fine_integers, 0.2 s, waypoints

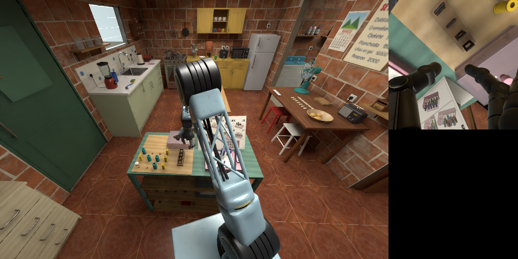R 713 50 1006, 7 3 -100, 88 46 8, 43, tips 0 -34 175, 30 122 159, 0 32 178, -30 125 157. Base. Head -15 41. Camera 22 181 1765, 73 -20 -65, -27 -96 0
71349,5030,100611,16055,26481,959,4295,0,-3427,17545,3034,12215,15933,0,3198,17827,-3034,12483,15685,0,0,0,-2684,7083

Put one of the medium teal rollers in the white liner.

72995,9965,100301,16017,26482,1037,4300,0,-3450,17543,3034,12514,15645,0,3176,17833,-3034,12606,15625,-12,0,5,-2680,7085
